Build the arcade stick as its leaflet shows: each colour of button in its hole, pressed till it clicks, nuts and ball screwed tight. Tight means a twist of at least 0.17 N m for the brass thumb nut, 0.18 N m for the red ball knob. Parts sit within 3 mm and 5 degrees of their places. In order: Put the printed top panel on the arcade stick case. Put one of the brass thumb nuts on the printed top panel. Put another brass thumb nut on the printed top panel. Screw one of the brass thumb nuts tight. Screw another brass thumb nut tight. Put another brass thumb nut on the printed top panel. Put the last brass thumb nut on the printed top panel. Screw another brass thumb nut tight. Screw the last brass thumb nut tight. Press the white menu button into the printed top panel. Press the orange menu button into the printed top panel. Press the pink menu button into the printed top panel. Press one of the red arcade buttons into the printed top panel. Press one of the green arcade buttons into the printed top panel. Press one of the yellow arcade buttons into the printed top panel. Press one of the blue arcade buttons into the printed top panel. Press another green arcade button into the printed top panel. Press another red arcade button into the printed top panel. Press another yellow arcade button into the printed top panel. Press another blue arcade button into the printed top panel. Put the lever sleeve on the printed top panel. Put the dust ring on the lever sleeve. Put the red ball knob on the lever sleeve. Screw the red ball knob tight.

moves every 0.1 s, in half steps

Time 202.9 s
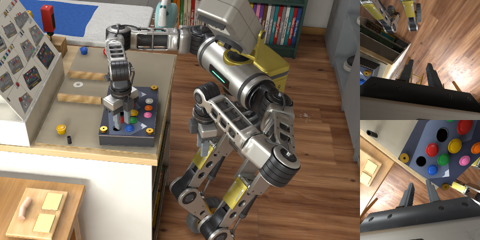C540 R461770564500600500567500574031e452730634 L526764529500600500523500403034e571724475

R436514522
R415518528
R401522533
R394522534
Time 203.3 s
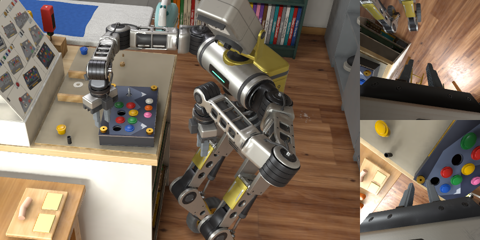C540 R444774570501600500567500574031e451732640 L526764529500600500523500403034e571724475

R394522536
R394524536
R394524534
R399522533
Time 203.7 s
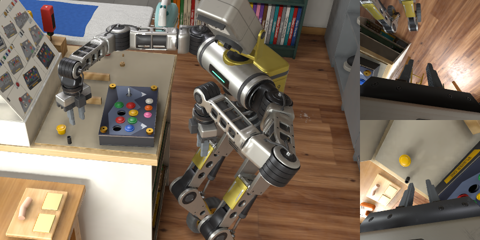C540 R420779578501600500567499574031e451734642 L526764529500600500523500403034e571724475

R413522528
R430522522
R455522514
R477520506
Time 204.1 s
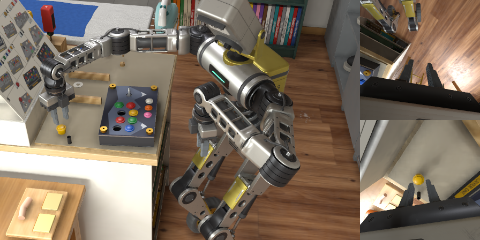C540 R405784583501600500567499574031e451735637 L526764529500600500523500403034e571724475

R492512501
hold
hold
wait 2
R500510496
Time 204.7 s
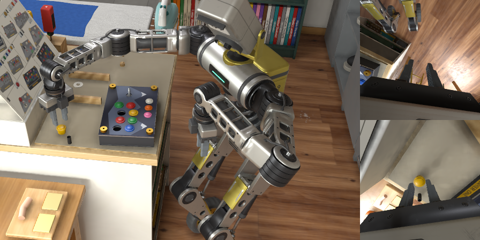C540 R404786583500600500567500574031e451736637 L526764529500600500523500403034e571724475

R501522492
R503528494
R502524498
R500512500
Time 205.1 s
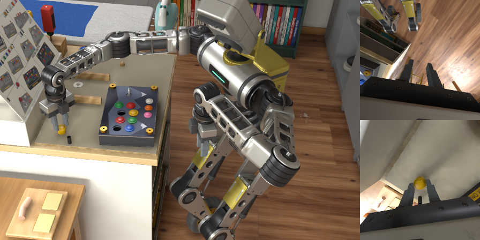C540 R404791582500600500567500574031e452738636 L526764529500600500523500403034e571724475

hold
R500500500
R500500500500500500481
hold
hold
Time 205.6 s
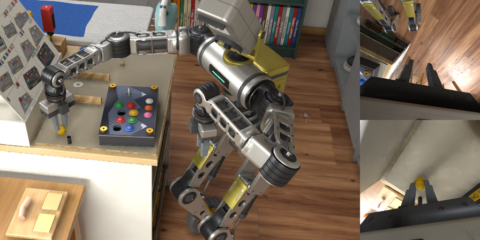C540 R404791582500600500567500574023e452738636 L526764529500600500523500403034e571724475

hold
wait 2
R506478499
R518456498
R549440493
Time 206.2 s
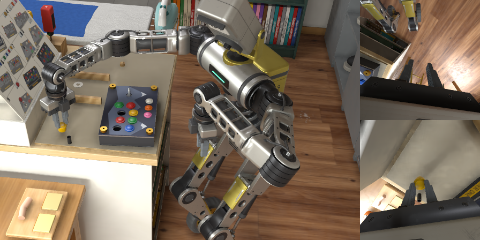C540 R405788582500600500567500574023e451736638 L526764529500600500523500403034e571724475

R584438486
R608442482
R618448483
R622456481
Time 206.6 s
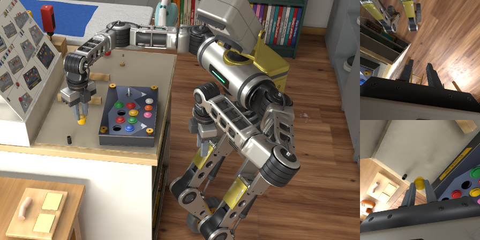C540 R427774578499600500567501574023e451732645 L526764529500600500523500403034e571724475

R622468479
R612486482
R594504485
R561518490
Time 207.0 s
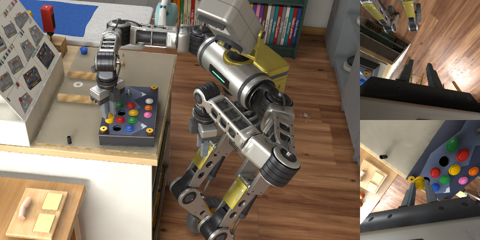C540 R451770575499600500568501574023e451731645 L526764529500600500523500403034e571724475

R533526495
R512518497
hold
R500500500
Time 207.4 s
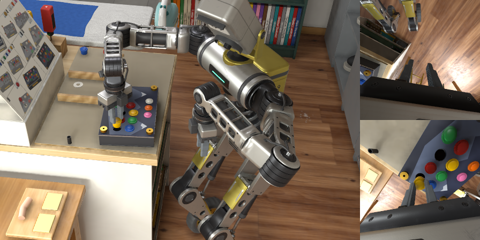C540 R455774574500600500567500574023e451733645 L526764529500600500523500403034e571724475

hold
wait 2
R500514502
R500528504
R498534504
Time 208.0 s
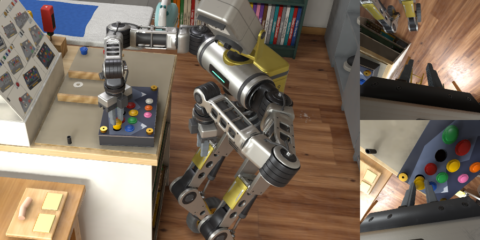C540 R455777574500600500567500574023e451734645 L526764529500600500523500403034e571724475

R500534502
R500530500e500504502
R500526500e500502500
R500516500e500506502
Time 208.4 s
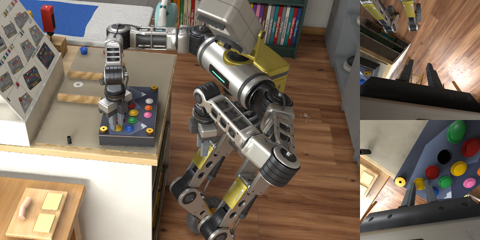C540 R455782574500600500567500574023e451736646 L526764529500600500523500403034e571724475

hold
hold
hold
R500506500
R500500500500500500510
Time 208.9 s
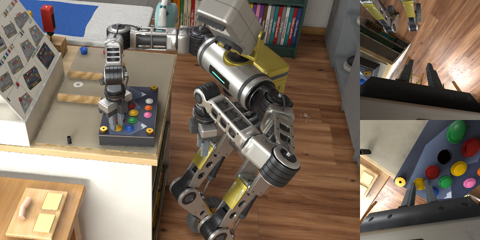C540 R455782574500600500567500574023e451736646 L526764529500600500523500403034e571724475

R500498500500500500507
hold
hold
R498496500
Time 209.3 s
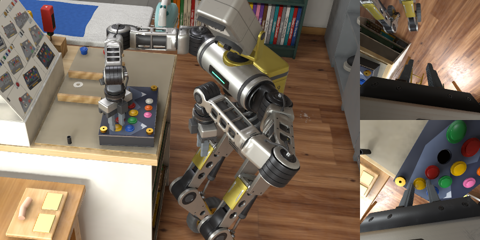C540 R455782574500600500567500574030e451736646 L526764529500600500523500403034e571724475

R497482508500504502500
R492466523500510500500
R481464556500524500500
R468472589500538500500
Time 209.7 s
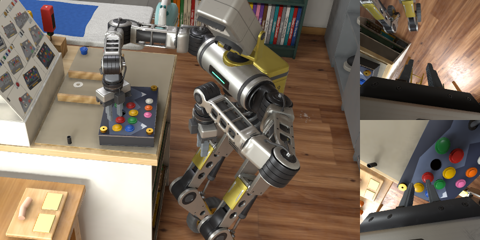C540 R452776583499600500577500564030e452733652 L526764528500600500523500403034e571724475

R460480609500546500500
R459486615500550500500
R459488619500550500500
R457488619500550498500
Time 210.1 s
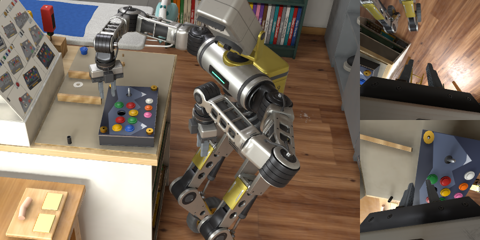C540 R443772609499600499595501532030e458733675 L526764529500600500523500403034e571724475

R457488617500550498500
R457490617502550500500e549494575
R459490619502550500500
R459488619502550500500
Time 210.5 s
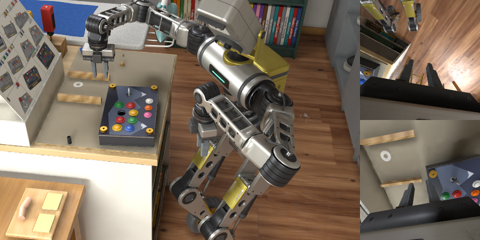C540 R433770635500600500600500493030e469733693 L526764529500600500523500403034e571724475

R457488617500550500500
R457488617500550500500
R457488617502550500500
R457488617502550500500
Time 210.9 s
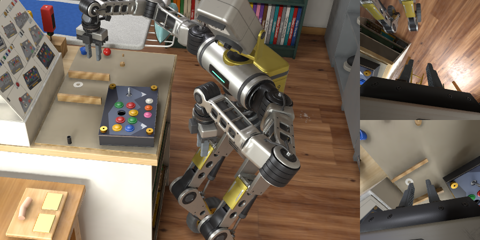C540 R424767661500600500590500456030e478733702 L526764529500600500523500403034e571724475

R457488617502550500500
R457488619500550500500
R457488619500550502500
R457488617502550502500
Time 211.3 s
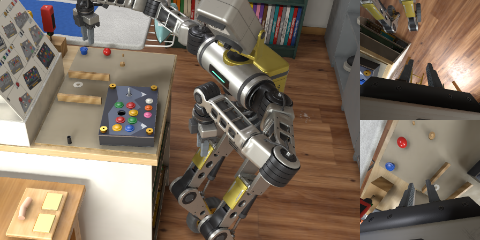C540 R415764687500600499567499426030e481733704 L526764529500600500523500403034e571724475

R457488617502550500500
R457498613502548500500
R463532593502540500500
R471568570502530500500
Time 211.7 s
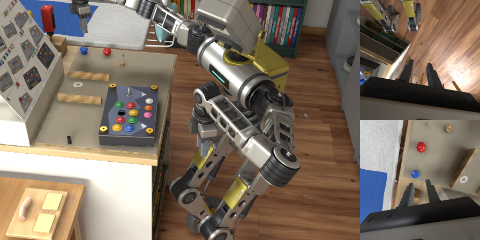C540 R407768709501600499539499408030e476732699 L526764529500600500523500403034e571724475

R482586539502516502500
R491584511502506502500
R498564500
R498542496
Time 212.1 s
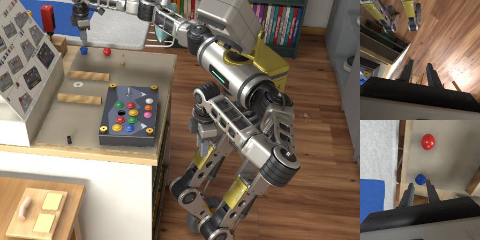C540 R406784712500600500534500406030e476736700 L526764529500600500523500403034e571724475

R500522498
hold
hold
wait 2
R498500500500508500500
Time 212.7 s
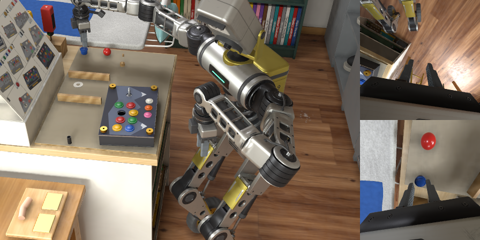C540 R406786712500600500534500406030e477736700 L526764529500600500523500403034e571724475

R496500498500516500500
R496502498500524500500
R496504498502530500500
R496512500502526500500
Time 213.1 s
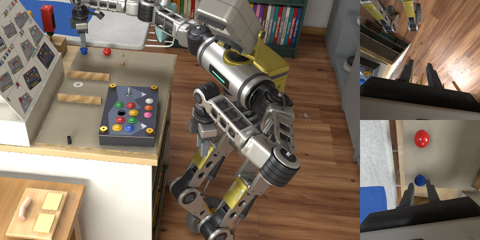C540 R405786712500600500517500401030e476736700 L526764529500600500523500403034e571724475

R498518500500518500500
R500522500
R500522500
R500514500
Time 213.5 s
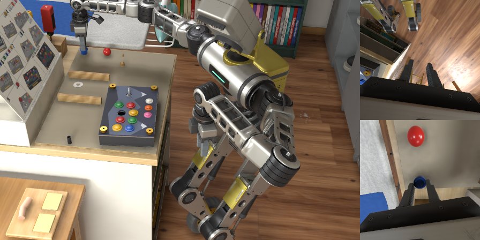C540 R405791712500600500509500400030e476737699 L526764529500600500523500403034e571724475

hold
hold
R500500500500500500481
hold
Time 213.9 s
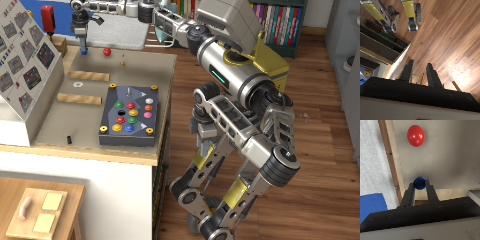C540 R405791712500600500509500400023e476737700 L526764529500600500523500403034e571724475

R500500500
hold
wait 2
R500478500
R500452500
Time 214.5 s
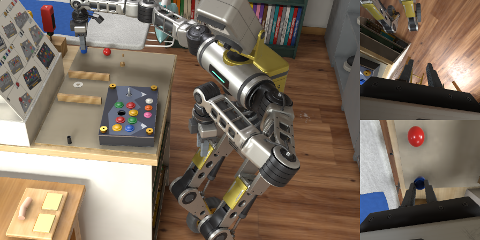C540 R405788712500600500509500400023e476737699 L526764529500600500523500403034e571724475

R500422500
R502400496500498500500
R510394475500490500500
R521406452500478500500
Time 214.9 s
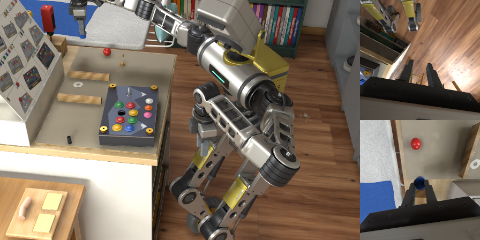C540 R406767708499600500515500401023e475733698 L526764529500600500523500403034e571724475

R533444425500466500500
R545484404500456498500
R552506390500450498500
R553512384500446498500
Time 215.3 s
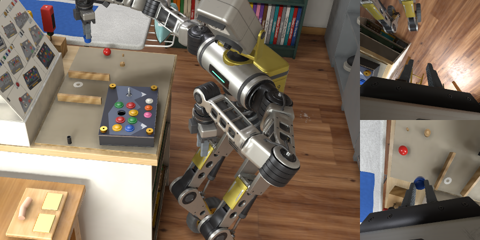C540 R416763687499600501546502411023e481733704 L526764529500600500523500403034e571724475

R553512384498446498500
R553512384498446498500
R555512383498446498500
R553512382498446498500
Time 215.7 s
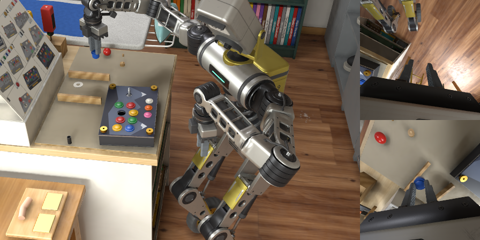C540 R427765662499600501577501437023e482734704 L526764529500600500523500403034e571724475

R553512382498448498500
R553512382498448498500e465498471 Le500502500
R553512384500446498500
R553510384500446498500
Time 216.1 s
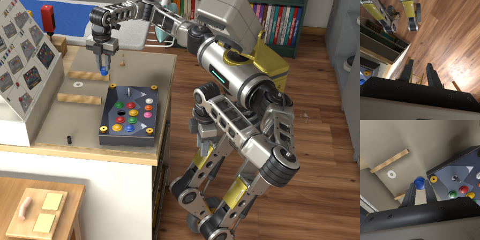C540 R438767637499600501596501472023e474734698 L526764529500600500523500403034e571724475

R555512385500446498500
R553510384498448500500
R551510386498448500500
R550510390498448498500e450492415 Le500500500
